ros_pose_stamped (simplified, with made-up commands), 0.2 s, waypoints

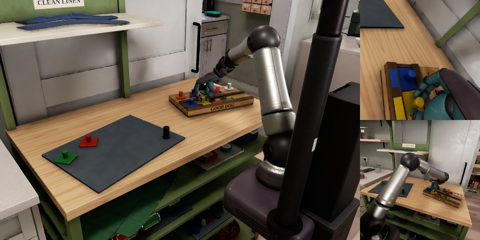R 610 -211 63, 4 2 -100, 82 57 4, 19, tips 15 30 124, 24 64 125, 7 63 125, -10 41 65, -21 40 58. Base. Camera -322 758 625, 67 -59 -45, -66 -75 2
pose: {position: {x: 0.6101, y: -0.2107, z: 0.0635}, orientation: {x: 0.464, y: 0.885, z: 0.017, w: 0.013}}
gripper: {position: 0.0186}
thumb: {thumb_x: 0.0150, thumb_y: 0.0298, thumb_z: 0.1238}
index: {index_x: 0.0237, index_y: 0.0636, index_z: 0.1254}
middle: {middle_x: 0.0066, middle_y: 0.0633, middle_z: 0.1253}
ring: {ring_x: -0.0100, ring_y: 0.0412, ring_z: 0.0652}
little: {little_x: -0.0215, little_y: 0.0402, little_z: 0.0583}
base: {forward: 0.0000, left: 0.0000, turn_left: 0.000}

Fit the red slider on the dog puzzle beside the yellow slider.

pose: {position: {x: 0.6098, y: -0.2108, z: 0.0667}, orientation: {x: 0.464, y: 0.885, z: 0.017, w: 0.013}}
gripper: {position: 0.0185}
thumb: {thumb_x: 0.0151, thumb_y: 0.0296, thumb_z: 0.1238}
index: {index_x: 0.0237, index_y: 0.0629, index_z: 0.1254}
middle: {middle_x: 0.0066, middle_y: 0.0631, middle_z: 0.1253}
ring: {ring_x: -0.0100, ring_y: 0.0408, ring_z: 0.0656}
little: {little_x: -0.0216, little_y: 0.0392, little_z: 0.0591}
base: {forward: -0.0002, left: 0.0006, turn_left: 0.000}
